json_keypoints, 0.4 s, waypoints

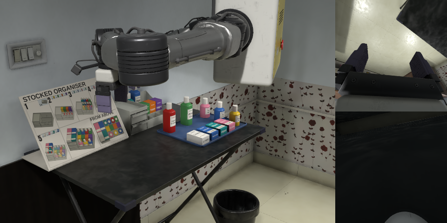R 614 -461 923, 13 -5 -99, -37 -93 0, 24. L 330 342 1109, 0 0 -100, 0 -100 0, 94. Base. Camera -176 1343 1467, 31 -89 -33, -95 -32 -1
{"right": {"points": [598.9, -454.8, 1041.7, 622.2, -440.3, 922.9, 606.1, -481.0, 922.8]}, "left": {"points": [330.5, 341.8, 1228.8, 330.3, 284.9, 1108.8, 330.5, 398.9, 1108.9]}, "base": [0.0, 0.0, 0.000]}

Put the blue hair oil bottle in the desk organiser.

{"right": {"points": [598.8, -453.8, 1009.0, 621.5, -441.2, 890.1, 606.9, -478.0, 890.0]}, "left": {"points": [330.7, 341.7, 1228.8, 330.4, 284.8, 1108.8, 330.7, 398.7, 1108.9]}}
